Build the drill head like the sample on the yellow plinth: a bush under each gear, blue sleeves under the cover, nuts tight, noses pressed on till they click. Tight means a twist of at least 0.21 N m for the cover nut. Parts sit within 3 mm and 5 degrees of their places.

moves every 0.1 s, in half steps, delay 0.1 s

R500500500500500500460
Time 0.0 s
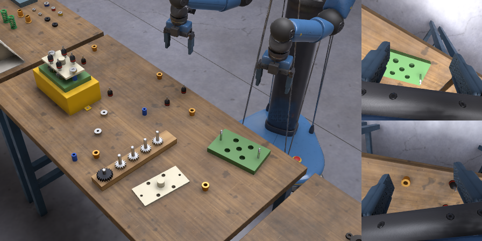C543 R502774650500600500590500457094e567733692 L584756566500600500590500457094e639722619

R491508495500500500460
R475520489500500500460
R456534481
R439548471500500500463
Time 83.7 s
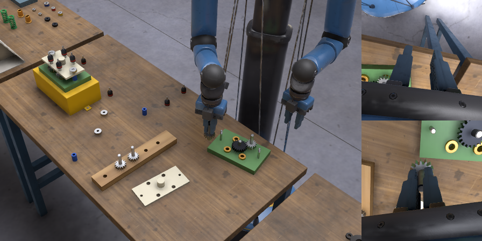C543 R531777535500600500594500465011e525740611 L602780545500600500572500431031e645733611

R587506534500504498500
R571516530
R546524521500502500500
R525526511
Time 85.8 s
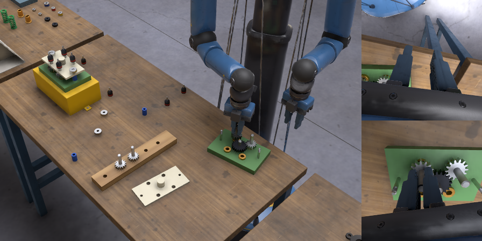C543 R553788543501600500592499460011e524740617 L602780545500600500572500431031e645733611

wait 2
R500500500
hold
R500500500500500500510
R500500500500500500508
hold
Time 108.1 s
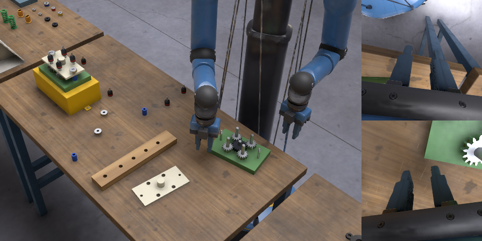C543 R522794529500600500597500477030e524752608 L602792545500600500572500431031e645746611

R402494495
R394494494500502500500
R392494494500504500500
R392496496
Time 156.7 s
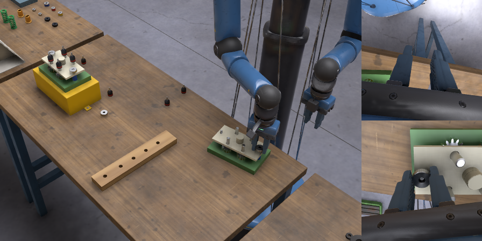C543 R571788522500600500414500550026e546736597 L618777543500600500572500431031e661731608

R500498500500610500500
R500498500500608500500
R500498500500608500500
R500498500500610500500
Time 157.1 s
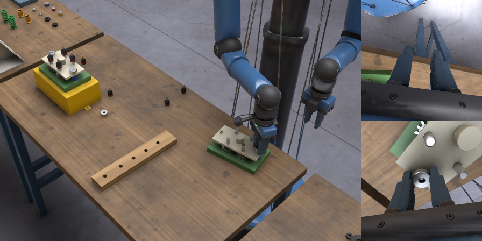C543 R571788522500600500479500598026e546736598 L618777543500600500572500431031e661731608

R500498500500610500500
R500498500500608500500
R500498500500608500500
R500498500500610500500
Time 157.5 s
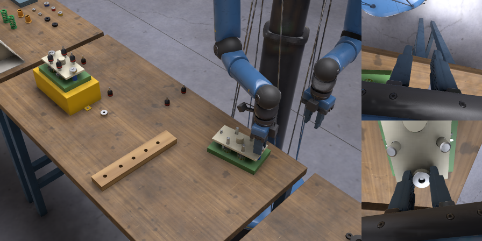C543 R571788522500600500558500582026e546736598 L618777543500600500572500431031e661731608

R500498500500610500500
R500498500500610500500
R500498500500608498500
R500498500500608500500
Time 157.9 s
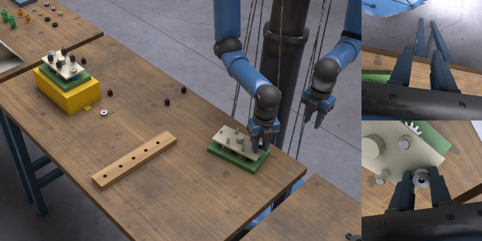C543 R571788522500600500599500512026e546736598 L618777543500600500572500431031e661731608

R500498500500610500500
R500498500500610500500
R498498500500610500500
R498498500500608500500
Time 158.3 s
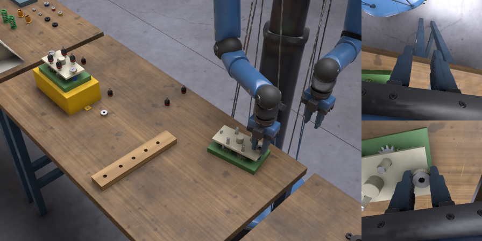C543 R571788522500600500576500435026e546736598 L618777543500600500572500431031e661731608

R498498500500608500500
R498498500500610500500
R498498500500610500500
R498498500500608500500
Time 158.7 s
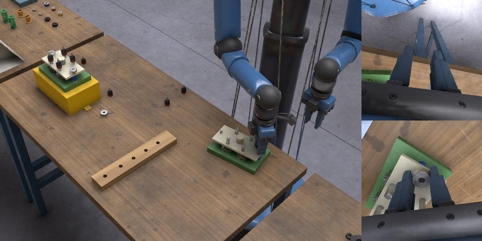C543 R571788522500600500503500400026e546736598 L618777543500600500572500431031e661731608

R498498500500608500500
R498498500500610500500
R498498500500604500510
R498498500500574500506
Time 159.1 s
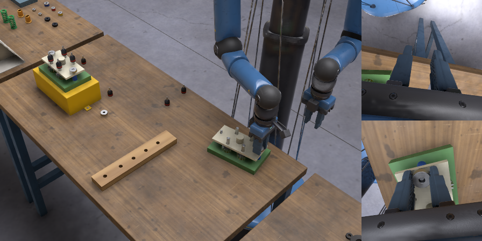C543 R571788522500600500429500430026e546736598 L618777543500600500572500431031e661731608

R498498500500540500500
R498498500500516500500
hold
hold
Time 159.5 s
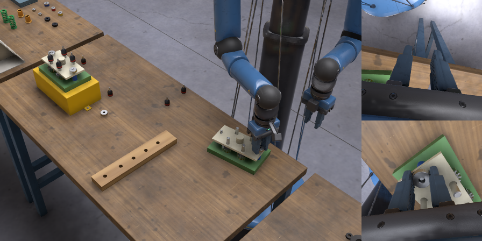C543 R571788522500600500412500452029e546736598 L618777543500600500572500431031e661731608

hold
hold
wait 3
R502500502
hold
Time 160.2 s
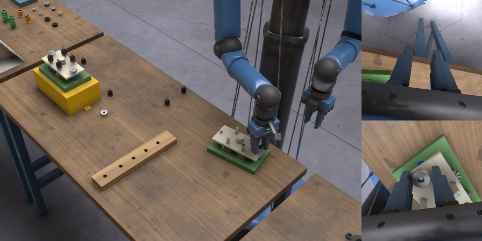C543 R570788522500600500413500451032e546736598 L618777543500600500572500431031e661731608

hold
R500500500
hold
R500500500500492500500
R500500500500454500500
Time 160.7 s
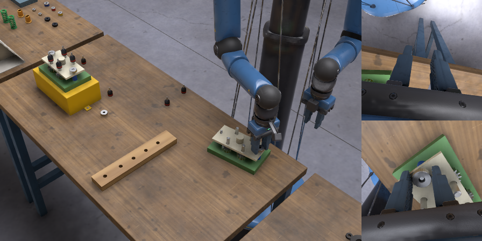C543 R571788522500600500413500451032e546736598 L618777543500600500572500431031e661731608

R500500500500414500500
R500500500500396500500
R500500500500390500500
R500498500500390500500
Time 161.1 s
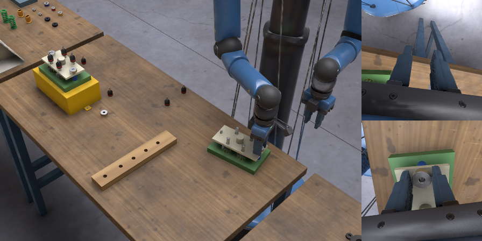C543 R571788522500600500460500408032e546736598 L618777543500600500572500431031e661731608

R500498500500392500500
R500500500500392500500
R500500500500390500500
R500500500500390500500
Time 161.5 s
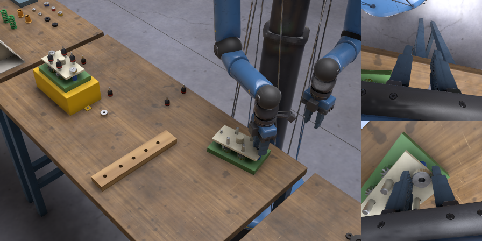C543 R571788522500600500541500409032e546736598 L618777543500600500572500431031e661731608

R500500500500392500500
R500500500500392500500
R500500500500390500500
R500500500500390500500
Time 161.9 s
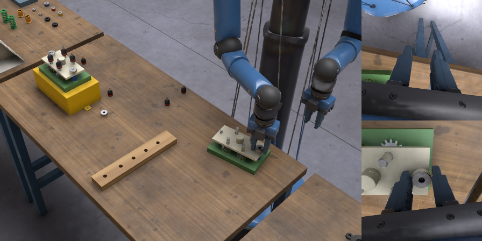C543 R571788522500600500595500468032e546736598 L618777543500600500572500431031e661731608

R500498502500392500500
R500498500500392500500
R500500500500392500500
R500500500500390500500
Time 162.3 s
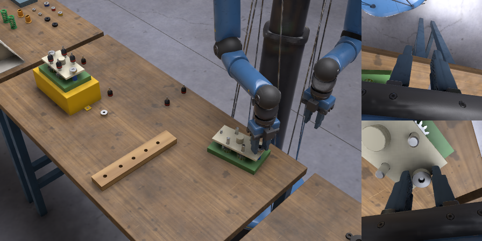C543 R571788522500600500587500549032e546736598 L618777543500600500572500431031e661731608

R500500500500390500500
R500500500500392500500
R500500500500392500500
R500498500500392500500
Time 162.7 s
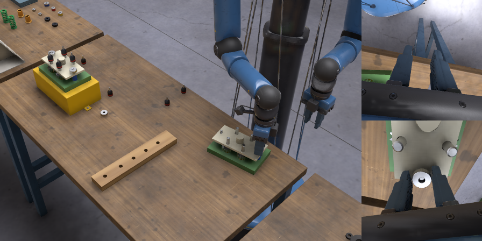C543 R571788522500600500523500597032e546736597 L618777543500600500572500431031e661731608

R500498500500390500500
R500500500500390500500
R500500502500392500500
R500500500498392500500
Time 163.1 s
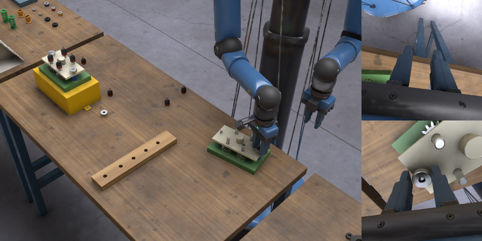C543 R571788522500600501443499583032e546735597 L618777543500600500572500431031e661731608

R500500500498390500500
R500500500500390500500
R500498500500398500467
R500498500500428500500
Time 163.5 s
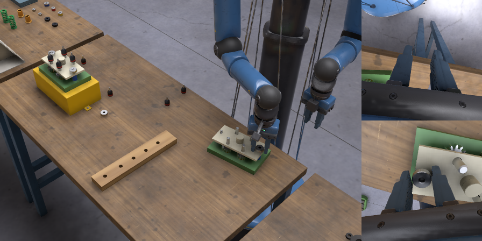C543 R571788522500600500401500515032e546736597 L618777543500600500572500431031e661731608

R500500502500462500500
R500500500500484500500
hold
hold
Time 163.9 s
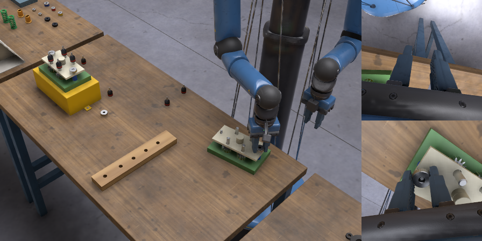C543 R571788522500600500401500488026e546736597 L618777543500600500572500431031e661731608

hold
hold
R500500500500546500500
R500500500500592500500
R500500500500608500500
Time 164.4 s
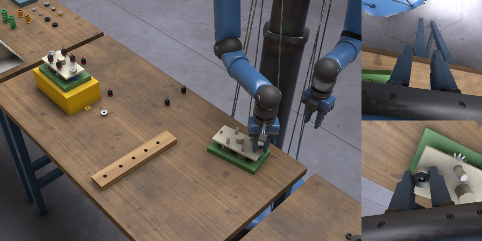C543 R571788522500600500401500512026e546736597 L618777543500600500572500431031e661731608

R500500500500608500500
R500500500500610500500
R500500500500610500500
R500500500500608500500
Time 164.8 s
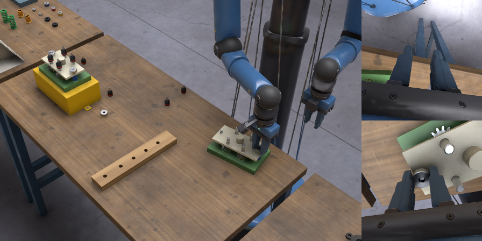C543 R571788522500600500442500581026e546736597 L618777543500600500572500431031e661731608

R500500500500608500500
R500500500500610500500
R500500500500610500500
R500500500500610500500
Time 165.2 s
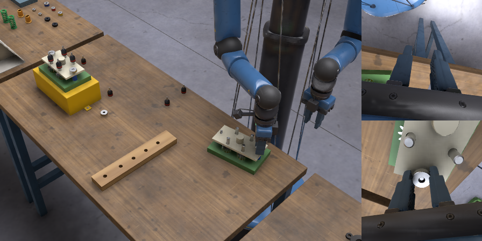C543 R571788522500600500520500598026e546736597 L618777543500600500572500431031e661731608

R500500500500608500500
R500500500500608500500
R500500500500610500500
R500500500500610500500
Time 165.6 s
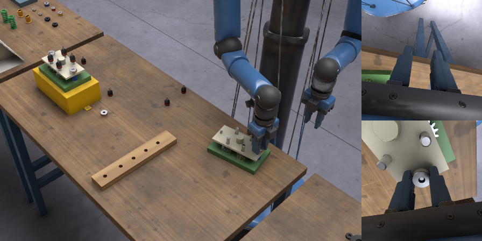C543 R571788522500600500586500551026e546736598 L618777543500600500572500431031e661731608

R500500500500610500500
R500500500500610500500
R500500500500608500500
R500500500500608500500
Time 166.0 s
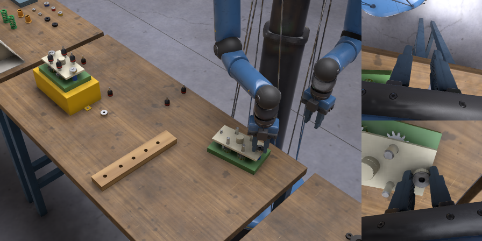C543 R571788522500600500596500471026e546736598 L618777543500600500572500431031e661731608

R500500500500610500500
R500500500500610500500
R500500500500610500500
R500500500500608500500
